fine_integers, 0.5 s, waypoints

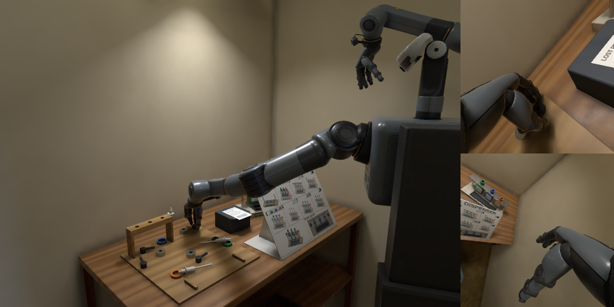R 387 116 641, -7 -39 -92, 89 39 -23, 96, tips 17 -13 122, 29 106 123, 6 107 125, -18 107 121. L 234 798 34, 0 0 -100, -75 -66 0, 43, tips 17 -17 124, 26 -76 125, 6 -77 125, -13 -40 67. Base. Camera -967 267 653, 93 29 -23, 29 -96 -1
38659,11640,64074,15547,24862,-5624,9600,1684,-1275,12192,2906,10602,12347,560,10705,12460,-1798,10684,12107,23373,79833,3431,28630,-12908,-74,4287,1669,-1697,12385,2620,-7615,12476,560,-7654,12480,-1310,-4017,6660,0,0,0

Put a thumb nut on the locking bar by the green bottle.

38684,11673,64062,15547,24860,-5629,9600,1682,-1267,12195,2905,10594,12351,560,10697,12462,-1797,10676,12109,23378,79839,2318,28631,-12917,-95,4262,1665,-1663,12382,2641,-7641,12474,560,-7668,12484,-1316,-4016,6670,-2,1,2
